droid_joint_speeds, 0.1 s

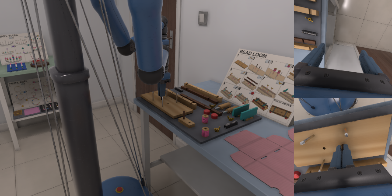R joints -49 10 88 0 -98 49, 355 101 66, 0 0 -100, 0 100 0, 7. L joints 18 21 94 0 -115 -18, 528 359 186, 0 0 -100, 0 100 0, 94. Torso joints 747. Base. Camera -270 -829 515, 46 80 -39, 86 -51 -2

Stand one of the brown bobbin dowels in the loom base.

[0.00, 0.00, 0.03, 0.00, -0.03, 0.00, 0.75, 0.00, 0.00, 0.01, 0.00, 0.00, 0.00, 0.00, 0.000, 0.000, 0.000, 0.00]
